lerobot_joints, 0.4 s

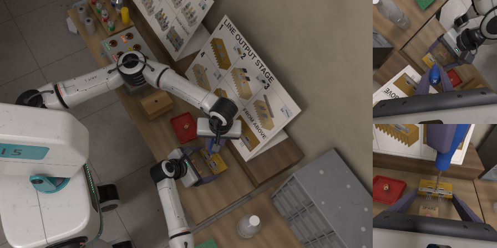R joints 65 17 -89 105 -159 80 80, 533 23 29, 69 15 -71, 21 -98 0, 112. L joints 100 6 -88 60 -83 98 -57, 543 26 187, 0 0 -100, -93 37 0, 27. Torso joints 304. Base. Camera 258 -380 1415, 17 38 -91, 95 -32 4
{"right_j1.pos": 65.3, "right_j2.pos": 17.2, "right_j3.pos": -89.3, "right_j4.pos": 105.0, "right_j5.pos": -158.7, "right_j6.pos": 79.8, "right_j7.pos": 80.2, "right_grip.pos": 87, "left_j1.pos": 100.0, "left_j2.pos": 6.3, "left_j3.pos": -87.8, "left_j4.pos": 60.0, "left_j5.pos": -82.9, "left_j6.pos": 98.1, "left_j7.pos": -57.0, "left_grip.pos": 21, "t1.pos": 303.6, "forward.pos": 0.0, "left.pos": 0.0, "turn_left.pos": 0.0}

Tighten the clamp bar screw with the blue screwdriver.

{"right_j1.pos": 65.3, "right_j2.pos": 17.2, "right_j3.pos": -89.3, "right_j4.pos": 105.0, "right_j5.pos": -158.8, "right_j6.pos": 79.8, "right_j7.pos": 80.2, "right_grip.pos": 79, "left_j1.pos": 100.8, "left_j2.pos": 6.7, "left_j3.pos": -89.2, "left_j4.pos": 60.4, "left_j5.pos": -81.4, "left_j6.pos": 97.1, "left_j7.pos": -2.2, "left_grip.pos": 0, "t1.pos": 303.6, "forward.pos": -0.2, "left.pos": 0.0, "turn_left.pos": 0.0}
